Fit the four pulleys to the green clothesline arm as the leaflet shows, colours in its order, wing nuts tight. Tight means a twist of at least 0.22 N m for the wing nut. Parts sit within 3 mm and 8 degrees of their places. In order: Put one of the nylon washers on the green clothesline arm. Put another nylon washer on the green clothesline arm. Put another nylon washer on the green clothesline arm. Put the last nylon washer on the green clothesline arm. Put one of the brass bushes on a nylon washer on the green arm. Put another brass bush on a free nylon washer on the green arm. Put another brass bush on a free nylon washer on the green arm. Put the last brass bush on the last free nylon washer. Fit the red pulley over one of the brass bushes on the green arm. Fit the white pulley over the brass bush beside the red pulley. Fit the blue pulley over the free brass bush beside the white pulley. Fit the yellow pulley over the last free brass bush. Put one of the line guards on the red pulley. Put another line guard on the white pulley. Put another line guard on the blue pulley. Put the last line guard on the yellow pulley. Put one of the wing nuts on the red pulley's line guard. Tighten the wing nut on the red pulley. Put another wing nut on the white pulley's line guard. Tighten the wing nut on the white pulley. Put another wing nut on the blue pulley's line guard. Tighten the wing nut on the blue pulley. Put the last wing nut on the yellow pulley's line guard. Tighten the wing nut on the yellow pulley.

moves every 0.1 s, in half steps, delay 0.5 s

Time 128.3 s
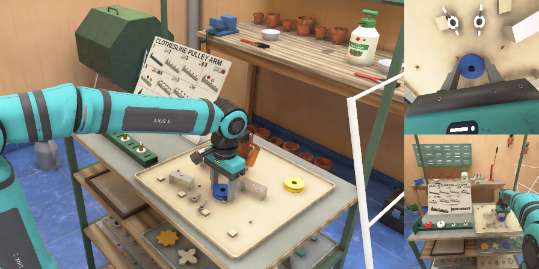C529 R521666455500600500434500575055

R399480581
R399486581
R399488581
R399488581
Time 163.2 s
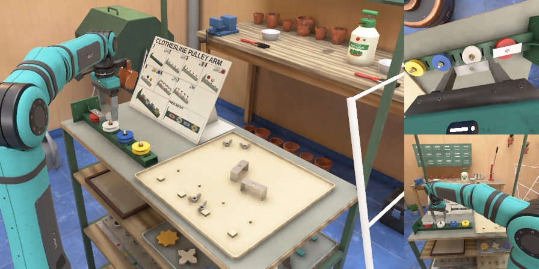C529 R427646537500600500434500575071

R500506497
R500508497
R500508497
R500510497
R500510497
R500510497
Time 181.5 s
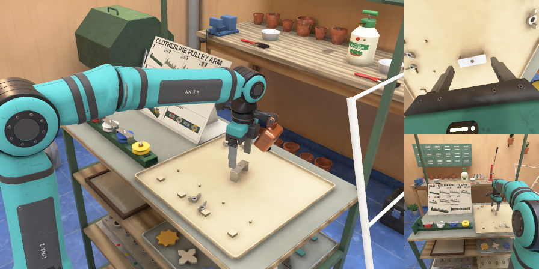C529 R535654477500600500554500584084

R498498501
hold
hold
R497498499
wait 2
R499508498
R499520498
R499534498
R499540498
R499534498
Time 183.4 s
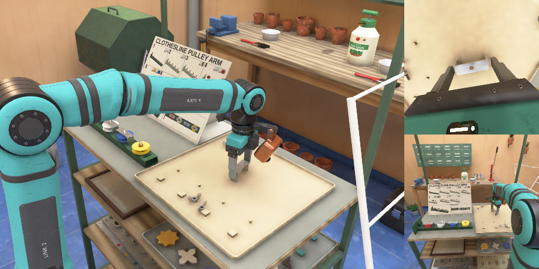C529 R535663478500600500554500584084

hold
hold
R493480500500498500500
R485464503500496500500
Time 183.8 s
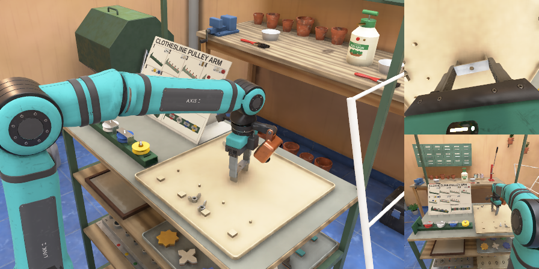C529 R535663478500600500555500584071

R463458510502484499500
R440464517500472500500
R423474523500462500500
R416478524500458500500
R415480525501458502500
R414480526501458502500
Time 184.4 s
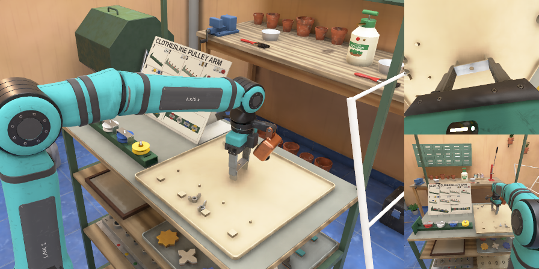C529 R534661478500600500554500584071

R414480526501458502500
R414480526502458500500
R415478525502458500500
R414480524500458500500
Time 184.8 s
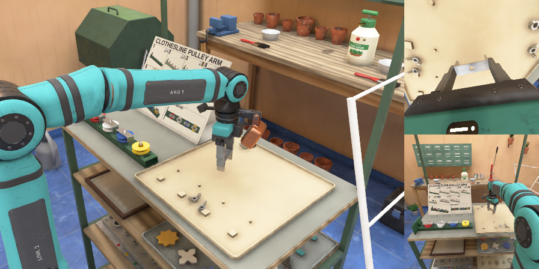C529 R522655482501600500535500594071

R414480524500458502500
R413480524500458502500
R414480526502458502500
R414480527502458500500
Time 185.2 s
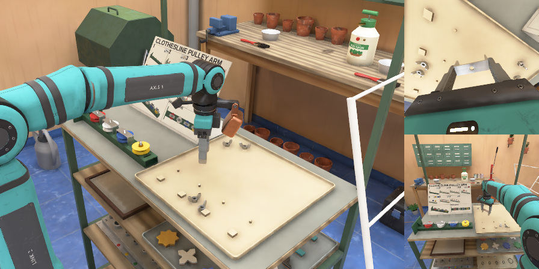C529 R506652487500600500509500600071

R415480525502458501500
R414480524499458502500
R414480525499458502500
R416482526499460502500
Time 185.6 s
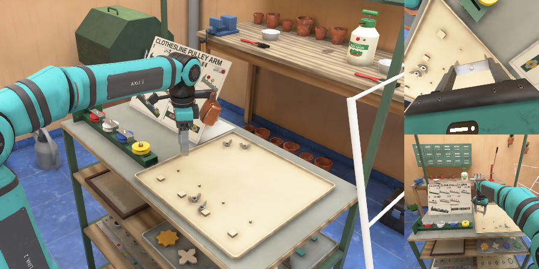C529 R491649491501600500482501598071

R424488523502464501500
R436498517502472501500
R457512510502482501500
R478522505
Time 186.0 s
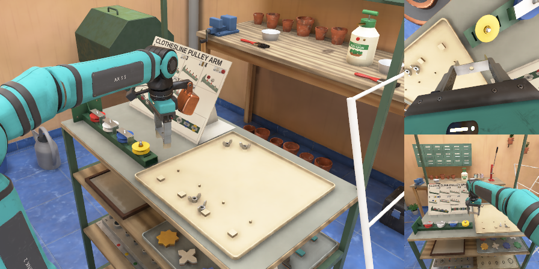C529 R473645497501600500453501588071

R493518502
hold
hold
hold
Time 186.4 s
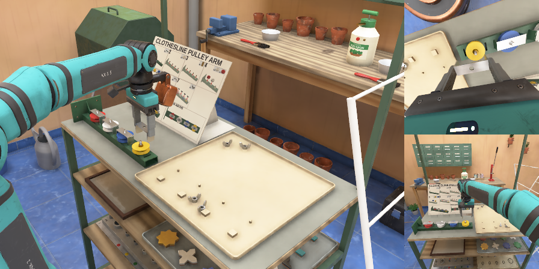C529 R460644501501600500435500576071

hold
R499498499
R499502499
R499506499
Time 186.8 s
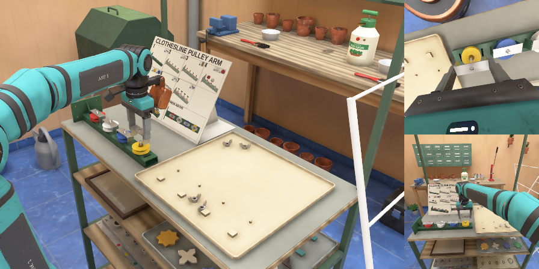C529 R458647502500600500434500575071

R500510497
R500510497
R500510497
R499508499
R499510499
R499510499
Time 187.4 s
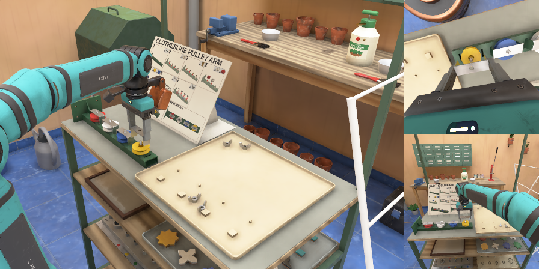C529 R458648502500600500434500575071

R499510499
R500510497
R500510497
R500510497
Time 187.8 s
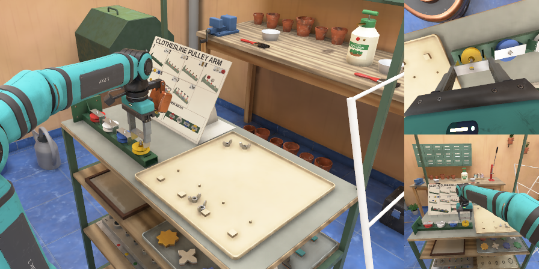C529 R458651502500600500434500575071

R499508499
R499508499
R499510499
R499510499
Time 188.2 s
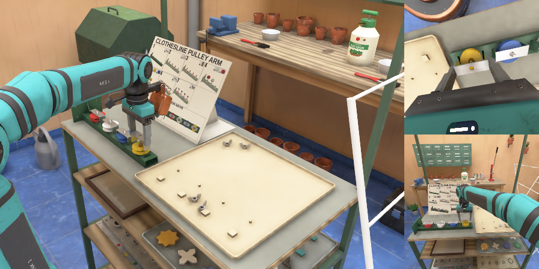C529 R458653502500600500434500575071

R499510499
R500510497
R500510497
R499510499
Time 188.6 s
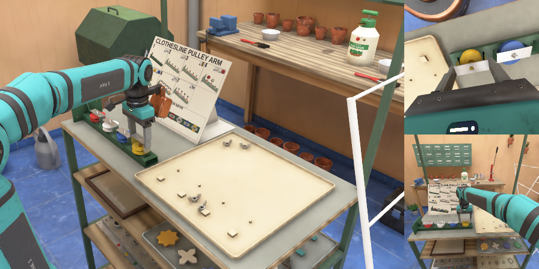C529 R458655502500600500434500575071

R499510499
R499510499
hold
hold
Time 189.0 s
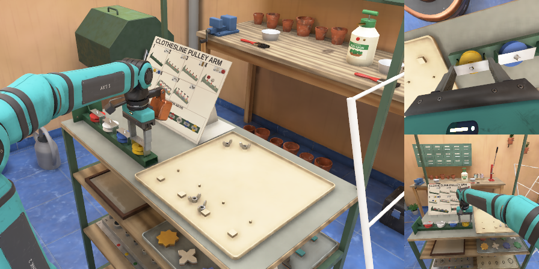C529 R458657502500600500434500575071

hold
R499500499500500500514
R499500499500500500508
hold
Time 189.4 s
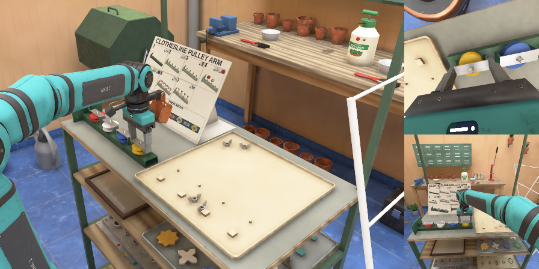C529 R458659502500600500434500575071

R500498497
R500486497
R500466497
R504448498500498500500
R511440499500494500500
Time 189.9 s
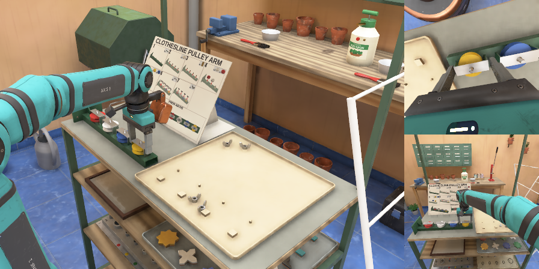C529 R458660502500600500434500575079

R525450499500484500500
R538470500500472500500
R548488499500462500500
R554496499500456500500
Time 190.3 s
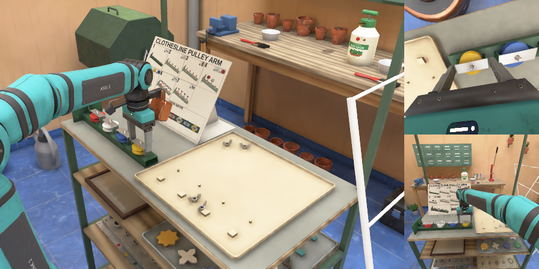C529 R458656502500600500434500575079

R554498499500456500500
R555500498500456500500
R554500500499456498500
R555500498499456498500
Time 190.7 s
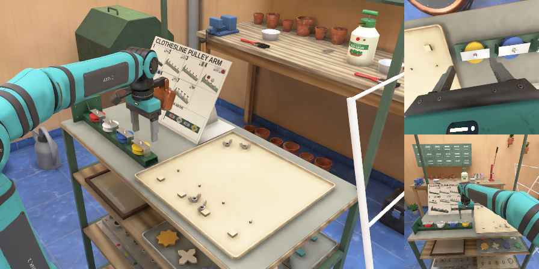C529 R465649502500600500423500564079

R554498499499456498460
R554500498500456500460
R554500500500456500460
R555500500502456500475
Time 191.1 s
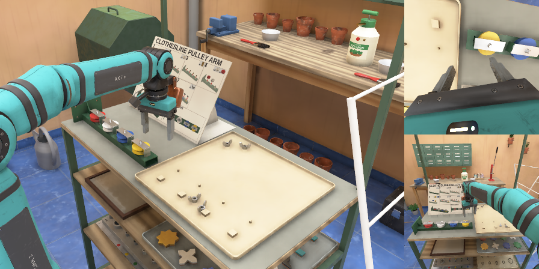C529 R475649502500600500408500539079

R554498500502458500500
R554500499500458500500
R554500499500456498500
R554498499500456498500
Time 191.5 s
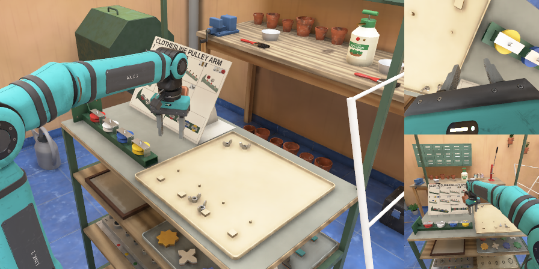C529 R484649502500600500401500515044

R555498499500456498500
R554500498500456500500
R554500500500456500500
R553500502500456500500
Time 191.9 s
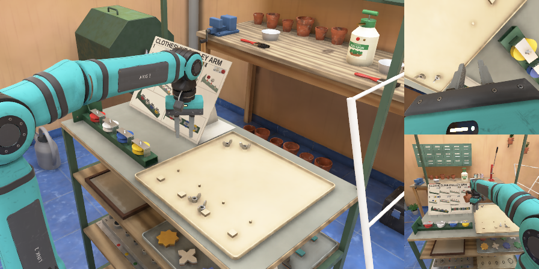C529 R495650502500600500401500484030

R554500504498458499500
R554498506498458499500
R555500508500456500500
R553500510501456498500
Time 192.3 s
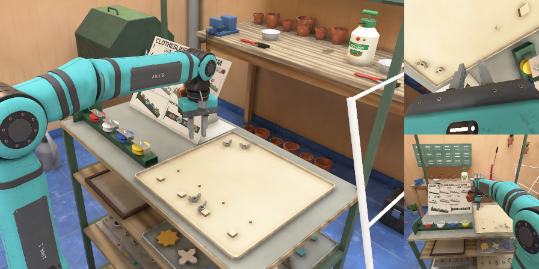C529 R506650503500600500410500457030

R552500514501456499500
R549498516500456500500
R551498520500456500500
R548500522500456500500
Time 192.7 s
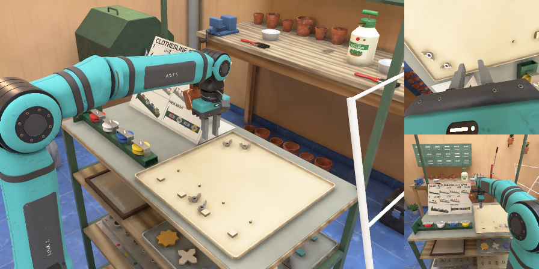C529 R515650504500600500423499437030

R548500524499456498500
R545500526499456498500
R545500528500458500500
R546500528502458499500
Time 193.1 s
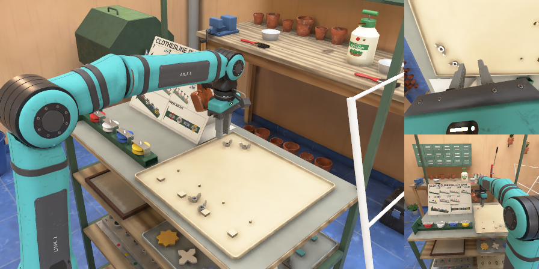C529 R525650507499600500447500415030

R545506527502460499500
R540514524500464500500
R531526518500474500500
R519532510
